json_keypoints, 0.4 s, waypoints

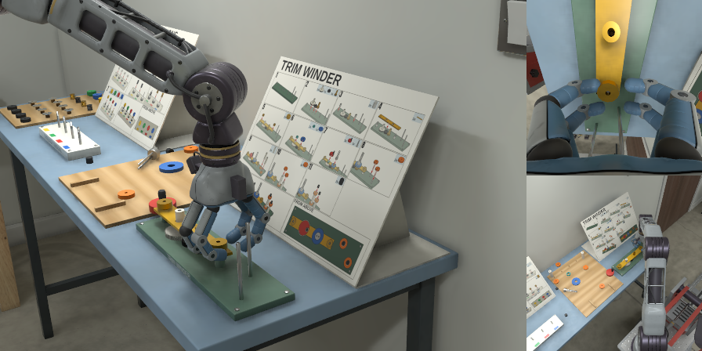R -154 -459 858, 1 0 -100, 11 -99 0, 30, tips 18 -24 132, 18 21 131, -18 21 131, -18 -21 131. Base. Camera -1006 -37 1335, 81 -47 -35, -51 -86 -4
{"arm": {"points": [-154.4, -458.4, 977.8, -156.4, -434.1, 857.7, -151.0, -483.4, 857.9], "thumb": [18.4, -24.4, 131.9], "index": [18.4, 21.2, 130.9], "middle": [-18.4, 21.0, 130.7], "ring": [-18.4, -21.2, 130.8]}, "base": [0.0, 0.0, 0.000]}

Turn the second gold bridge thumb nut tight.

{"arm": {"points": [-141.1, -437.7, 977.8, -143.0, -415.8, 857.6, -138.1, -460.8, 857.9], "thumb": [18.4, -20.8, 130.6], "index": [18.4, 20.8, 130.7], "middle": [-18.4, 20.7, 130.6], "ring": [-18.4, -21.5, 131.2]}}
